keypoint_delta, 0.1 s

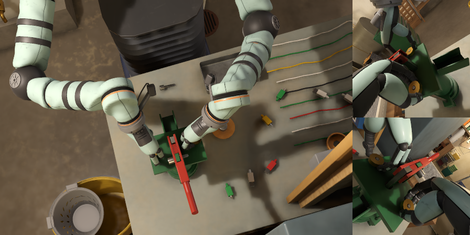R -159 1086 277, -1 100 1, 48 1 -88, 19, tips 14 24 104, 21 55 105, 5 56 105. L -51 1087 305, 1 100 0, 81 -1 59, 20, tips 12 -24 104, 21 -56 105, 6 -57 104. Base. Camera 1303, -9 94 32, 100 9 0

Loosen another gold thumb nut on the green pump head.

R497500500502499478505499519t499511497i498495499m501493498 L500500501476499498518499500t502485496i498506499m499506498 B500500500
